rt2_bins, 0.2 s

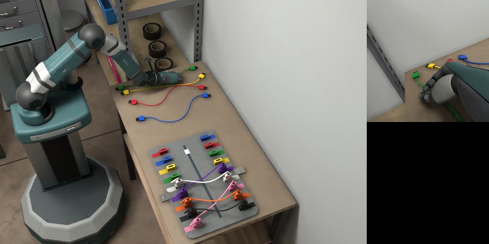R -71 665 12, -64 54 -55, 64 77 0, 0, tips 16 38 124, 16 55 125, 6 44 74. Base. Camera 1350 121 1434, -60 25 -76, 38 92 0

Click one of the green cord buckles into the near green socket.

0 136 132 128 128 128 125 255 128 128 128 128 128 128 128 128 128 128 128 128
